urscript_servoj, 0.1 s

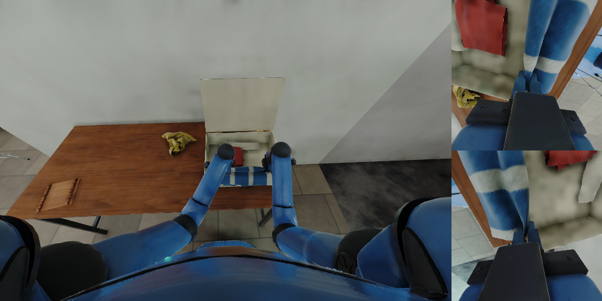R joints 4 8 109 1 -106 -94, 505 -244 155, 18 1 -98, 98 1 18, 11. L joints -31 17 96 -6 -104 -60, 504 -18 155, 18 0 -98, -98 -1 -18, 12. Torso joints 756. Base. Camera 104 -3 873, 60 -2 -80, -4 -100 0
servoj([0.0782, 0.1324, 1.9018, 0.0213, -1.8519, -1.6483]) # right
rq_move(226) # right
servoj([-0.5469, 0.3025, 1.6691, -0.0982, -1.8213, -1.0486]) # left
rq_move(223) # left
set_torso([0.756])
set_base([0.000, 0.000, 0.0000])

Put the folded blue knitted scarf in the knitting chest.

servoj([0.0718, 0.1750, 1.8085, 0.0100, -1.8444, -1.6468]) # right
rq_move(240) # right
servoj([-0.5264, 0.3361, 1.5810, -0.0781, -1.7967, -1.0598]) # left
rq_move(237) # left
